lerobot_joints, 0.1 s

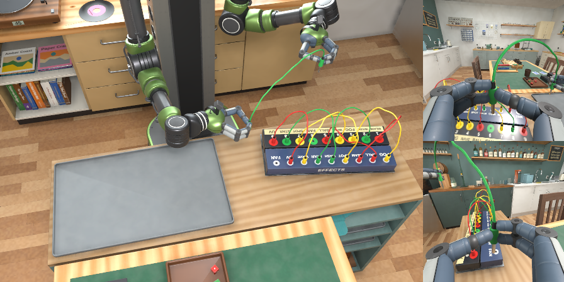R joints -2 6 94 84 -105 10, 522 24 246, 41 90 -13, 91 -41 6, 4, tips 0 -10 126, 12 12 131, -12 11 131. L joints 53 -17 130 91 -108 23, 432 301 337, 97 -24 -9, -25 -97 -6, 4, tips 0 10 125, 12 -11 130, -12 -11 130. Torso joints 636. Base. Camera 1239 -364 1269, -55 20 -81, 34 94 0
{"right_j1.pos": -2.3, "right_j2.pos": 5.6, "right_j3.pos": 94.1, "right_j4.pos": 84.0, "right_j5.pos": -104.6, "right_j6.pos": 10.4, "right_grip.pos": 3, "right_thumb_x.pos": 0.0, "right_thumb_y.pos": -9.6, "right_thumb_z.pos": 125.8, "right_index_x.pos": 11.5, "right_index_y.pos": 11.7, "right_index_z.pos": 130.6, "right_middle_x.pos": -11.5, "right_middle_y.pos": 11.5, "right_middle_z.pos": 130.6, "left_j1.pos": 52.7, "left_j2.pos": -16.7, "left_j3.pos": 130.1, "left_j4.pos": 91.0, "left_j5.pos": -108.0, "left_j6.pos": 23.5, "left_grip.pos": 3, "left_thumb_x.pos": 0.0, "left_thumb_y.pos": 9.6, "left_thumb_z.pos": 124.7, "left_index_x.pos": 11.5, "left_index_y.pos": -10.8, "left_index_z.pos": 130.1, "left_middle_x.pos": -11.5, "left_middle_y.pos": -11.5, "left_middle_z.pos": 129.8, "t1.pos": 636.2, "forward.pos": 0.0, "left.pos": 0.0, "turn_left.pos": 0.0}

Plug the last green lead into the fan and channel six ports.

{"right_j1.pos": -2.3, "right_j2.pos": 5.4, "right_j3.pos": 94.4, "right_j4.pos": 84.0, "right_j5.pos": -104.7, "right_j6.pos": 10.5, "right_grip.pos": 0, "right_thumb_x.pos": 0.0, "right_thumb_y.pos": 1.6, "right_thumb_z.pos": 118.7, "right_index_x.pos": 11.5, "right_index_y.pos": -0.4, "right_index_z.pos": 123.5, "right_middle_x.pos": -11.5, "right_middle_y.pos": -0.5, "right_middle_z.pos": 123.6, "left_j1.pos": 52.8, "left_j2.pos": -16.9, "left_j3.pos": 130.4, "left_j4.pos": 91.1, "left_j5.pos": -108.1, "left_j6.pos": 23.5, "left_grip.pos": 0, "left_thumb_x.pos": 0.0, "left_thumb_y.pos": -6.3, "left_thumb_z.pos": 113.6, "left_index_x.pos": 11.5, "left_index_y.pos": 5.4, "left_index_z.pos": 119.6, "left_middle_x.pos": -11.5, "left_middle_y.pos": 3.8, "left_middle_z.pos": 120.4, "t1.pos": 636.2, "forward.pos": 1.7, "left.pos": 0.9, "turn_left.pos": 0.0}
